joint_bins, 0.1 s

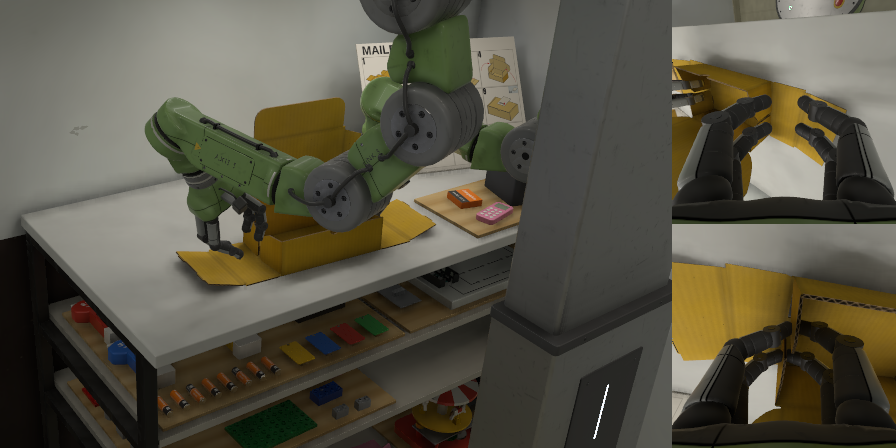R joints -15 -7 26 78 35 -111 -46, 468 -102 35, 9 0 -100, -11 99 -1, 0, tips 18 4 141, 18 17 144, -18 6 141, -18 -8 141. L joints 19 -14 42 70 79 -136 -51, 433 201 90, -1 -48 -87, -2 87 -48, 28, tips 18 22 147, 18 -22 146, -18 -22 146, -18 22 147. Torso joints 815. Base. Camera -706 965 826, 68 -58 -45, -62 -78 8

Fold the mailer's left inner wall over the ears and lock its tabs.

128 128 128 128 128 128 128 0 128 128 128 128 128 128 128 128 128 128 128 128 139 150 114 107 133 132 112 57 128 128 128 128 128 128 128 128 128 128 128 128 128 128 128 128
